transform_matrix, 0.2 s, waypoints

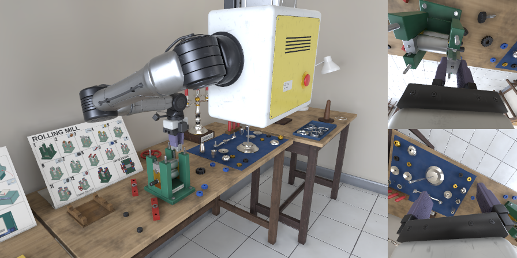R 327 -422 320, -31 -21 -93, -57 82 0, 94. L 389 -17 207, 0 0 -100, 0 -100 0, 24. Base. Camera -376 710 625, 64 -70 -32, -74 -67 -2
right matrix: -0.759 -0.573 -0.308 0.327 -0.532 0.819 -0.214 -0.422 0.375 0.001 -0.927 0.320; gripper: 0.094
left matrix: 1.000 0.002 0.004 0.389 0.002 -1.000 0.003 -0.017 0.004 -0.003 -1.000 0.207; gripper: 0.024
base: 0.000 0.000 0.000

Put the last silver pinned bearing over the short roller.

left matrix: 1.000 0.002 0.003 0.388 0.002 -1.000 0.003 -0.016 0.003 -0.003 -1.000 0.196; gripper: 0.000
